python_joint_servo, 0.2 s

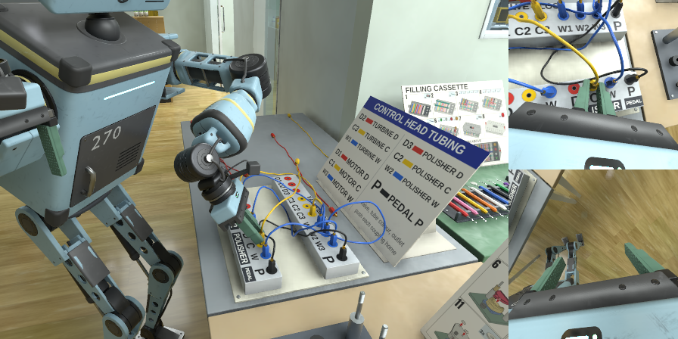R joints 160 85 -97 130 -61 115 -128, 299 -382 311, 0 0 -100, 0 -100 0, 110. L joints 119 -7 -111 90 60 -85 118, 510 -73 66, 57 16 -81, 26 -97 -1, 14. Torso joints 406. Base. Camera 707 -600 525, -32 82 -47, 93 37 1
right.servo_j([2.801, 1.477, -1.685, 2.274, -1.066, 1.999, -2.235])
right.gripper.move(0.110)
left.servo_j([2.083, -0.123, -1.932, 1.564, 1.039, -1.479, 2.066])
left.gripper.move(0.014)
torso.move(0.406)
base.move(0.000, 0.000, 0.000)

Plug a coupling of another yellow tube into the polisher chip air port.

right.servo_j([2.800, 1.475, -1.685, 2.271, -1.067, 1.999, -2.237])
left.servo_j([2.059, -0.125, -1.940, 1.544, 1.041, -1.465, 2.055])
left.gripper.move(0.000)
